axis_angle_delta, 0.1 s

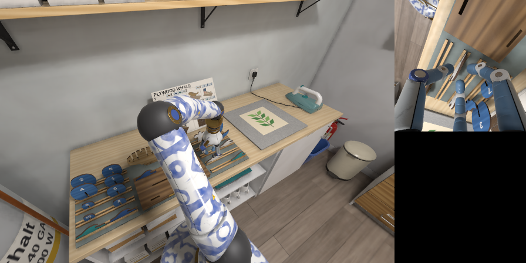R 433 -210 109, -1 0 -100, 100 -1 -1, 27, tips 0 -21 147, 18 11 146, -19 11 146. Base. Camera 12 110 731, 64 -36 -68, -50 -87 0

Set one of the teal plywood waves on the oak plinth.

position: -1.3 -5.2 -0.5; rotation: -0.96 -0.24 -0.11 0.4; thumb: 0.0 0.0 0.0; index: 0.0 0.0 0.0; middle: 0.0 0.0 0.0
base: 0.0 0.0 0.0
